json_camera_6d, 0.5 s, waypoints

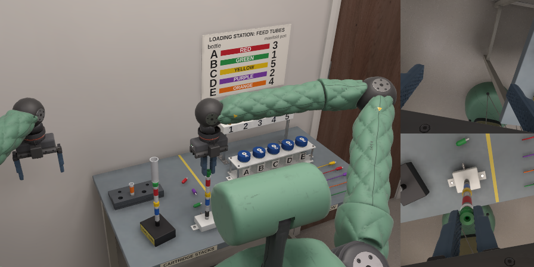R 26 118 1339, -1 86 50, 91 -21 37, 18. L -499 120 1311, -1 86 50, 93 -17 31, 110. Camera 1008, 1 -86 -50
{"right": {"position": [0.026, 0.118, 1.339], "rotation": [-0.425, -0.460, 0.779, 0.905, -0.207, 0.371], "gripper": 0.018}, "left": {"position": [-0.499, 0.120, 1.311], "rotation": [-0.358, -0.473, 0.805, 0.934, -0.171, 0.314], "gripper": 0.110}}

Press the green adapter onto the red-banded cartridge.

{"right": {"position": [0.025, 0.136, 1.349], "rotation": [-0.425, -0.460, 0.779, 0.905, -0.206, 0.371], "gripper": 0.000}, "left": {"position": [-0.499, 0.120, 1.311], "rotation": [-0.358, -0.472, 0.805, 0.934, -0.172, 0.315], "gripper": 0.110}}
